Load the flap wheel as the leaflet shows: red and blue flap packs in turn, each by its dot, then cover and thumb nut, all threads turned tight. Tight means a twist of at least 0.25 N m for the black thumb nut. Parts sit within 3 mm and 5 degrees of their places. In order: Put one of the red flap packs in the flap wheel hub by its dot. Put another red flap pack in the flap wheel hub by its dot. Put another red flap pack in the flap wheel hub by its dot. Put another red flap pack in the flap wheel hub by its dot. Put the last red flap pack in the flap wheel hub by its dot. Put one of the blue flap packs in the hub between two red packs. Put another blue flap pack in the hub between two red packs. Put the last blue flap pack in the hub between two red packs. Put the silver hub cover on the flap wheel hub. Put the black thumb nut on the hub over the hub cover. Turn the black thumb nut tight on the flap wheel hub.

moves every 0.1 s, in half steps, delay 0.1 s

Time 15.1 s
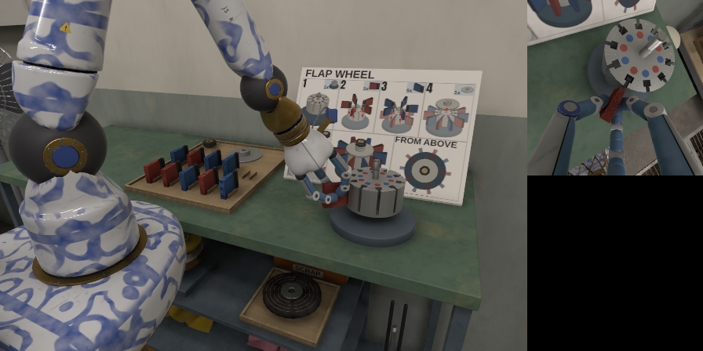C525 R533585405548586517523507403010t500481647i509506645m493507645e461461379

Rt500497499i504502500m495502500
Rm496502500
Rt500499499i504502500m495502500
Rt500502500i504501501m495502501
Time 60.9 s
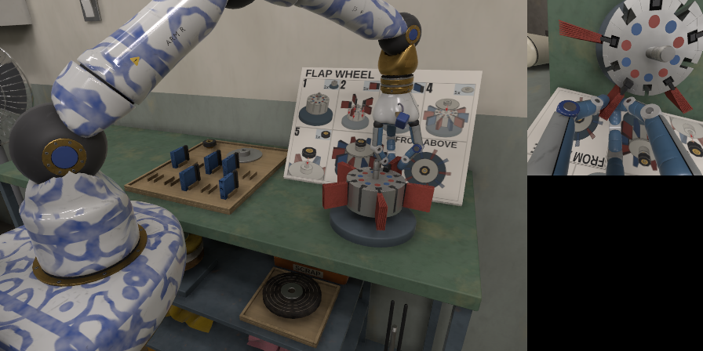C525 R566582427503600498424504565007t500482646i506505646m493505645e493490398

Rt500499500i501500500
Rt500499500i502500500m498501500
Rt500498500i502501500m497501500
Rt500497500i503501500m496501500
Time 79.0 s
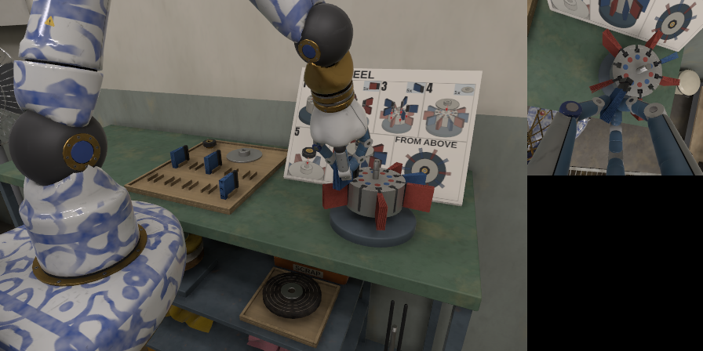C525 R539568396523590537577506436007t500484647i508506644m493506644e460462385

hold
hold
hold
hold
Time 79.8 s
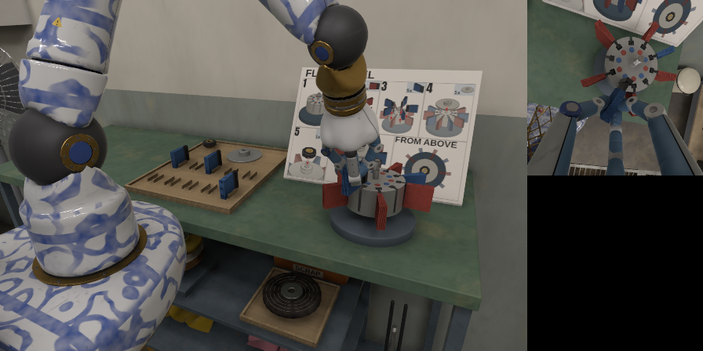C525 R540569394521591535578506438007t500484647i508506644m493506644e462463387

R502504500498498502500
R500506500
R500506498
R502504498
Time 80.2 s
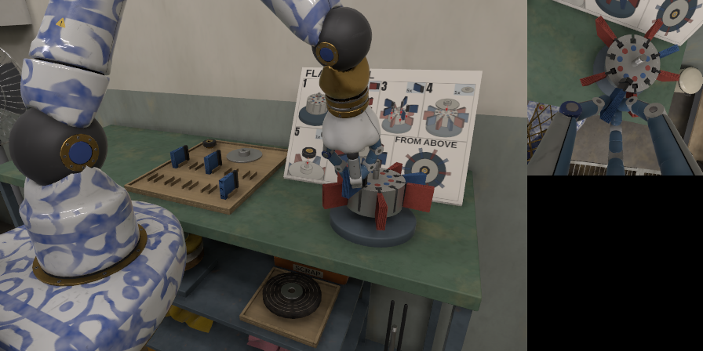C525 R540571394520592534578506438007t500484647i508506644m493506644e463464388

R502502496
R502502496
R500502498
R500504502t500515493i490493493m510493493
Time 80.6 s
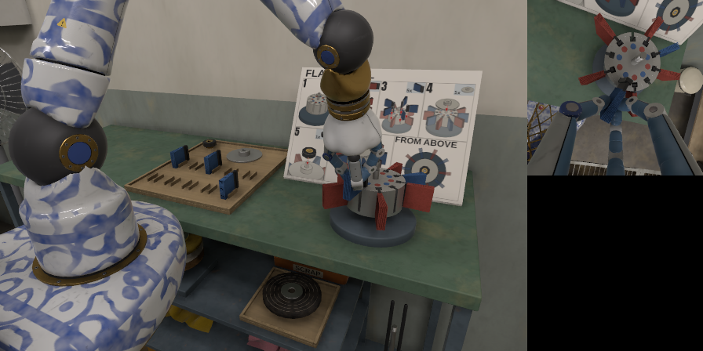C525 R541571394520592534578506438007t500484647i508506644m493506644e464465388

R498506504
R498508502
R500506502
hold
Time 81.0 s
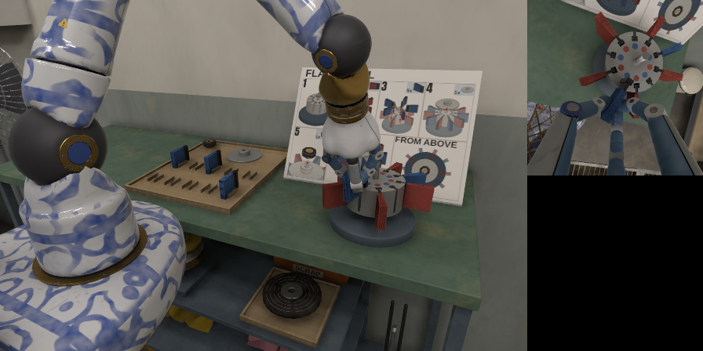C525 R540573394520592534578506438007t500485647i507507644m494507644e465465389

Ri491491493m508490493
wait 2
R500504500
R500512500502502502500
R500522500
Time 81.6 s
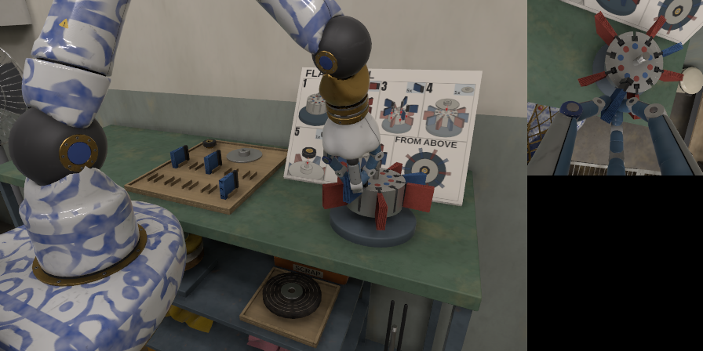C525 R540573394520592534578506438006t500485647i506507644m494507644e466466389

R500530502502500502500
R500534500i492490494m508490494
R500534500t500511495i494493495m506493495
R500524500t500504499i498497499m502497499
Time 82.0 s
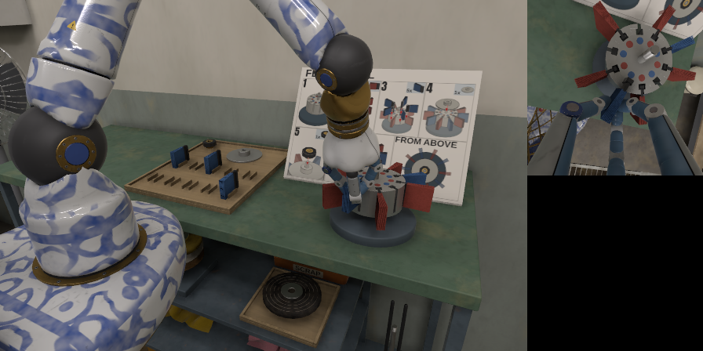C525 R541580394519592535578508438007t500485647i507507644m494507644e471468391

R500516500t500499500i501500500m499500500
R500508500i501501500m499501500
Rt500499499i502501500m498501500
Rt500498499i502501500m498501500
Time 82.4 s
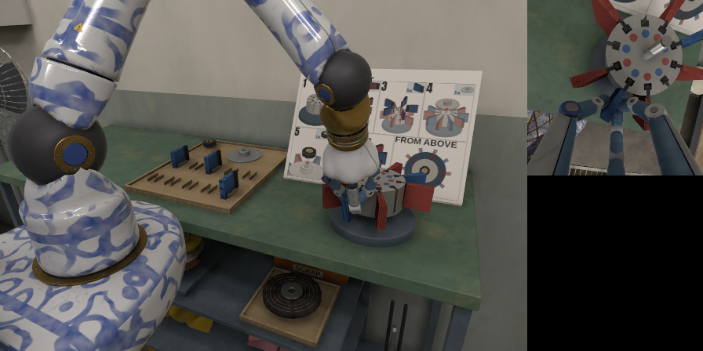C525 R541583394519592535578508438010t500482647i508508644m493508644e472469392

Ri503501500m497501500
Rt500498500m498501500
Rt500499500i504501501m496501501
Ri505501502m495501502
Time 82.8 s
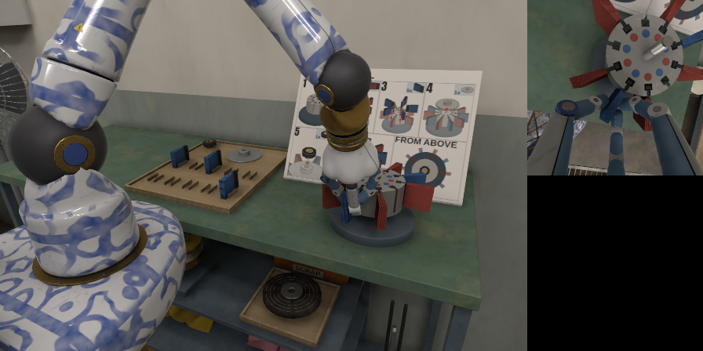C525 R540583394519592535578508438016t500480647i511509644m489509644e472469392

Ri505501502m495501502
R500496500t500501500m496500502
R500486500i502500501
R500472500t500498500i504501501m496501501
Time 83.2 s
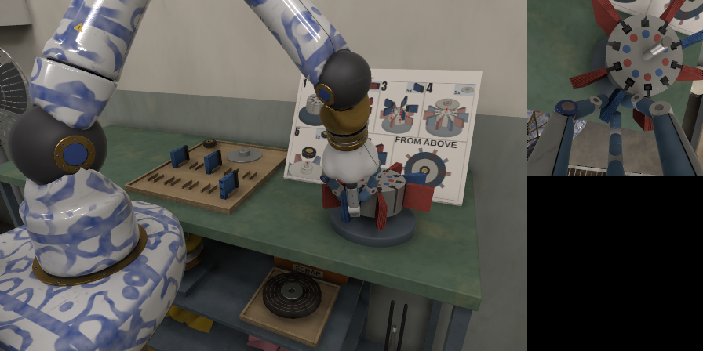C525 R540582394519592535578508438021t500481647i515510646m484509647e471469391

R498454500t500495500i506502500m495503500
R494444503
R480456518i503502500m497502500
R462476538500498500500
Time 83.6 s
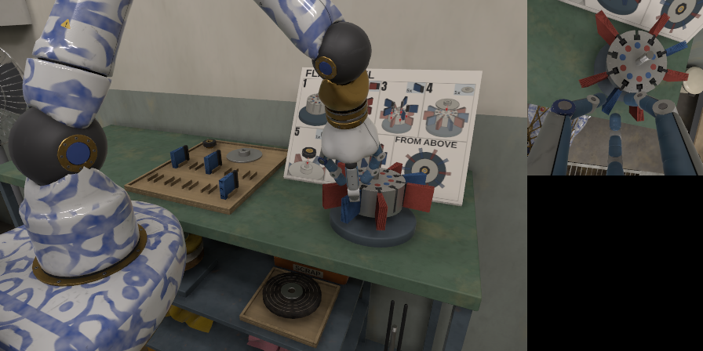C525 R539572396519592535578507438032t500476647i521512646m480512647e463464388

R435492561500494500500
R415498579500492498500e430474474
R402500590500492498500
R397502595500492500500
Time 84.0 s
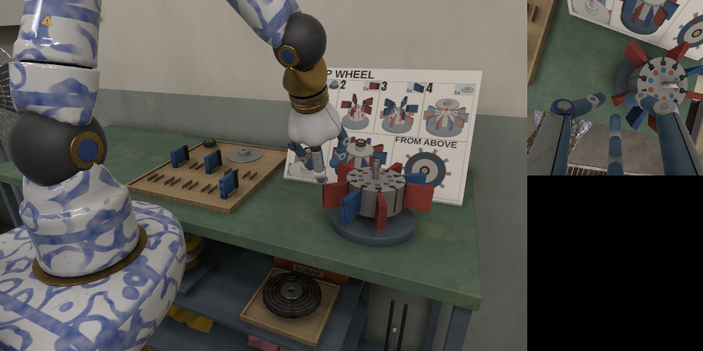C525 R522571411519592535581506441032t500476647i521512647m479512647e450459382

R399500593500492500500
R399500595500490498500
R399498595500490498500
R399498593500492500500
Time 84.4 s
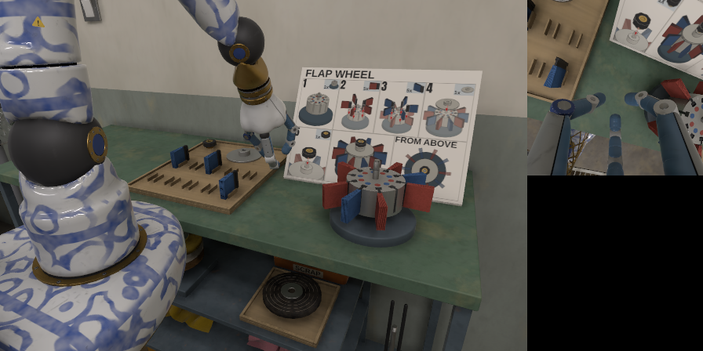C525 R500571431519592536584504446032t500476647i521512647m479512647e442456374

R399498593500492500500
R397498595500492500500
R397498595502492500500e462504536
R397498593502492500500
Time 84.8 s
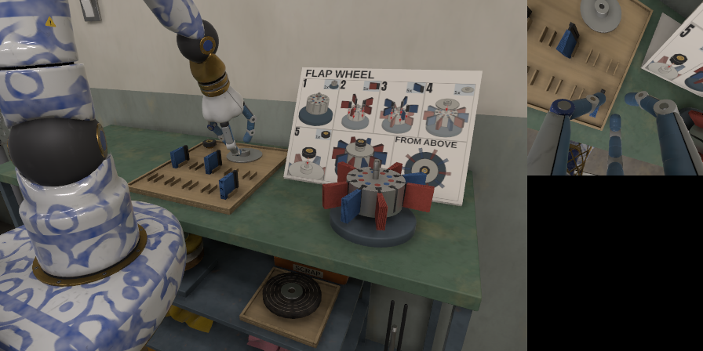C525 R479572451518592536587502451032t500476647i521512647m479512647e436457379

R397496593500492500500
R399498593500492500500
R399508593500492498500
R399520593500492498500
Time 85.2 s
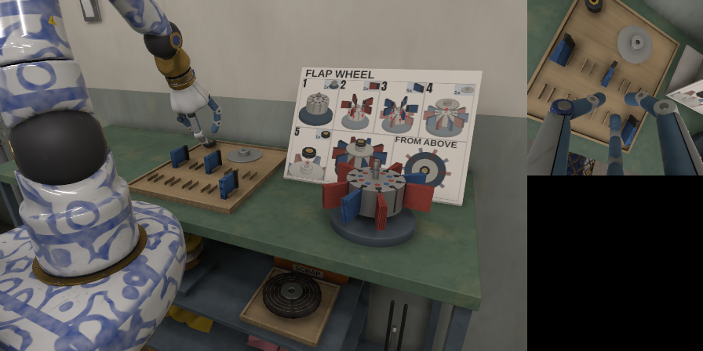C525 R457572470517592536590501456032t500476647i521512647m479512647e422460390

R403536592500494498500
R415550581502494500500
R437546559502494500500
R462532536
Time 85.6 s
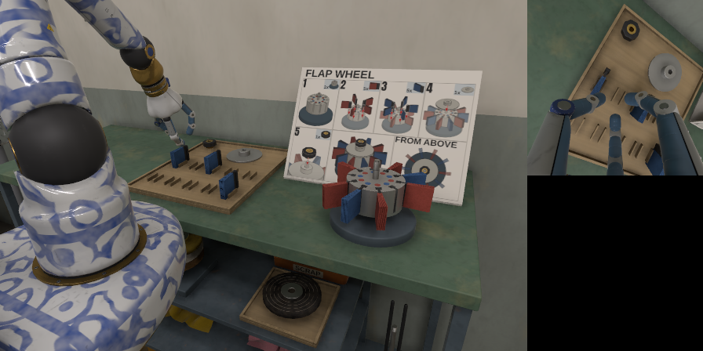C525 R438581487517592537592499460032t500476647i521512647m479512647e410470404

R484514516
hold
R502500500
hold
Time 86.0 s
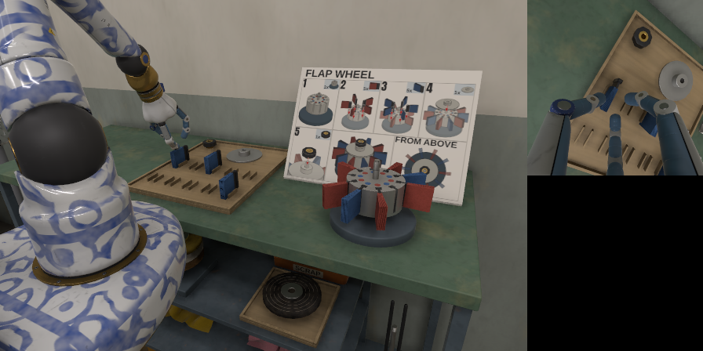C525 R436583489516591537592500461032t500476647i521512647m479512647e408472406

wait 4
R502500500
hold
hold
hold
R500506500
R500514500498502500500
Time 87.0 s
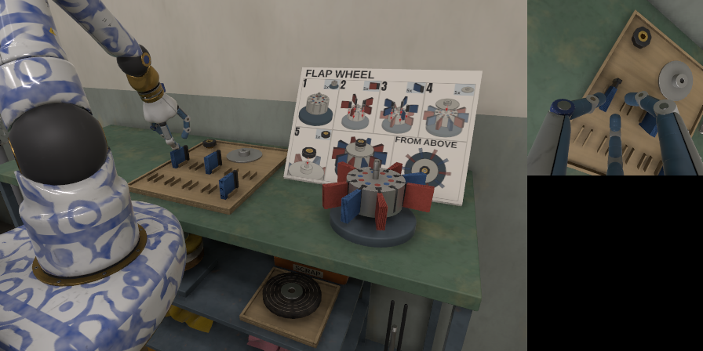C525 R436583489516591537592500461032t500476647i521512647m479512647e409472406

R500528500
R498540502t500503500i498499500m503498500
R500542500t500505500i496497500m504497500
R500536500t500505500m505497500
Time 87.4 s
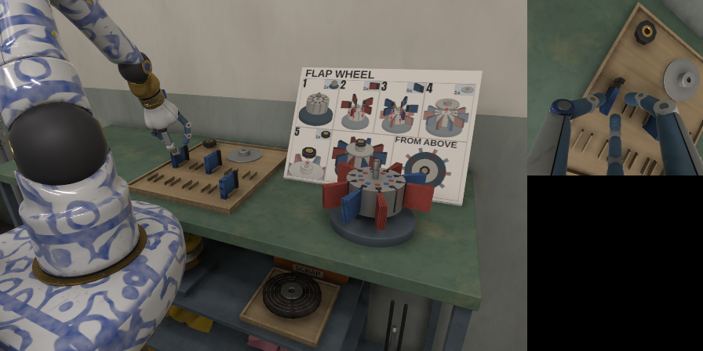C525 R436590489516592536592499460030t500477647i520512647m480512647e408475411

R500524498t500505500i496497500m505497500
R500510500t500505500i496498500m505497500
Rt500505500i496498500m505497500
R500500500t500501500i495498500m503498500
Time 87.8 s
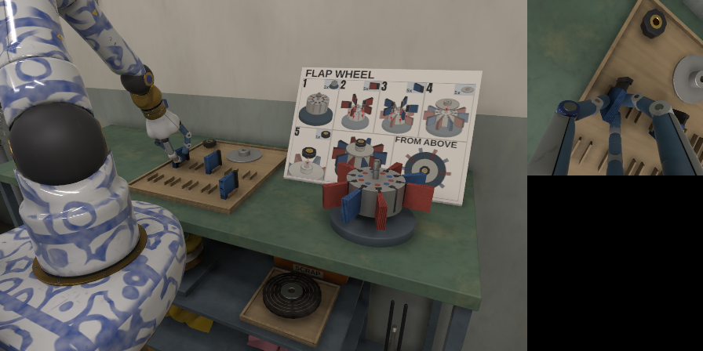C525 R436595489516592536592499460018t500483647i516509647m486508647e409476413

Rt500500499i495497499m500500499
Ri495497499
Rt500504498i498498498m504497498
Rt500510496i493495496m511493495
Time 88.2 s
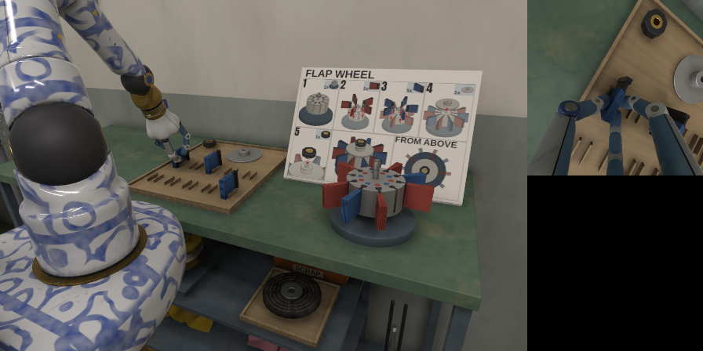C525 R436595489516592536592500460015t500482647i511507647m487508647e409476413

Rt500514494i488492493m516490492
R500498500t500515493i487490491m514490491
R500492500i490490492m509490493
R502482498i491490493m507490494
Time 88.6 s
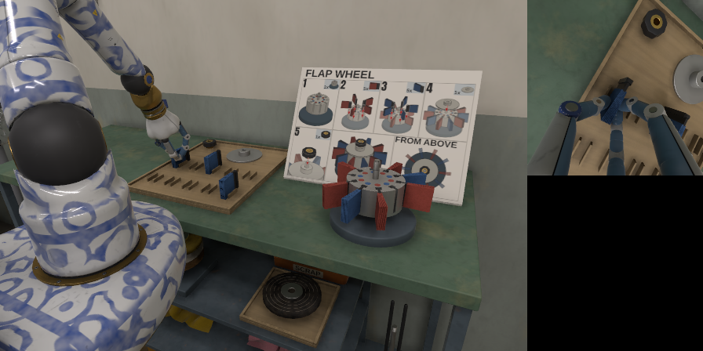C525 R436595489516592536592500460006t500484646i507506644m494506644e409476413

R513458489498506502500i492490494
R528434479496512502500i490492493m511491493
R555412460496524504500
R581402441495538506500
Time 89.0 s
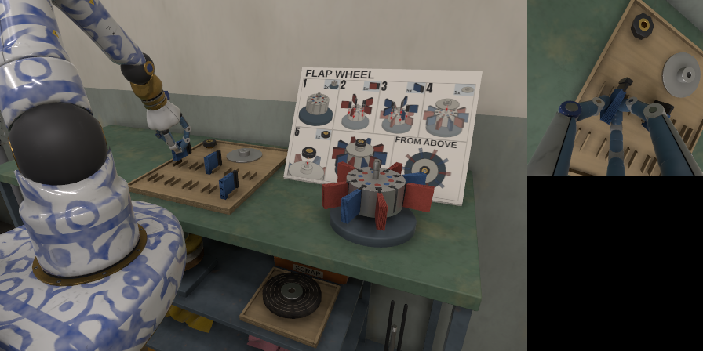C525 R440584486518592534589500455006t500484646i507506644m494506644e409470404

R601414425493546507500
R607436421493550507500
R612466418493554505500
R614486418494554501500
